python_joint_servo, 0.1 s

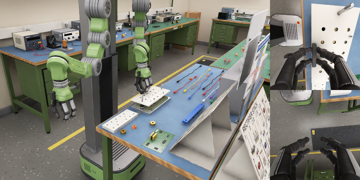R joints 70 0 32 86 106 164 39, 223 -581 921, 0 0 -100, 100 -6 0, 30, tips 19 -23 147, 18 23 147, -18 23 147, -18 -23 147. L joints -53 -33 56 84 127 129 5, 301 -49 874, 13 1 -99, 99 0 13, 5, tips 19 8 146, 18 -14 145, -18 -13 145, -18 8 146. Torso joints 765. Base. Camera 978 -1106 1472, -52 74 -43, 81 59 3
right.servo_j([1.214, 0.001, 0.566, 1.496, 1.845, 2.862, 0.689])
right.gripper.move(0.030)
right.move_thumb(0.019, -0.023, 0.147)
right.move_index(0.018, 0.023, 0.147)
right.move_middle(-0.018, 0.023, 0.147)
right.move_ring(-0.018, -0.023, 0.147)
left.servo_j([-0.927, -0.571, 0.974, 1.464, 2.217, 2.248, 0.088])
left.gripper.move(0.005)
left.move_thumb(0.019, 0.008, 0.146)
left.move_index(0.018, -0.014, 0.145)
left.move_middle(-0.018, -0.013, 0.145)
left.move_ring(-0.018, 0.008, 0.146)
torso.move(0.765)
base.move(0.000, 0.000, 0.000)

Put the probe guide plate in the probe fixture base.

right.servo_j([1.132, 0.050, 0.502, 1.496, 1.897, 2.805, 0.684])
right.gripper.move(0.050)
right.move_thumb(0.019, -0.034, 0.147)
right.move_index(0.018, 0.034, 0.147)
right.move_middle(-0.018, 0.034, 0.147)
right.move_ring(-0.018, -0.034, 0.147)
left.servo_j([-0.927, -0.568, 0.972, 1.461, 2.215, 2.250, 0.094])
left.gripper.move(0.002)
left.move_thumb(0.019, 0.009, 0.146)
